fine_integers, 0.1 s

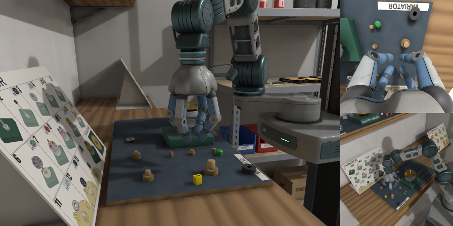R 509 183 966, 0 -1 -100, 73 69 -1, 28, tips 0 -24 158, 23 0 158, 0 23 158, -23 0 157. Base. Camera 693 725 1154, -23 -94 -24, -97 24 -2
50881,18309,96625,12433,28844,-97,2820,0,-2376,15751,2316,0,15759,0,2344,15779,-2348,0,15726,0,0,0

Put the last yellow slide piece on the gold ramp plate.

51657,22724,94214,10380,29608,31,2819,0,-2382,15749,2328,0,15755,0,2355,15775,-2360,0,15722,5,0,-4
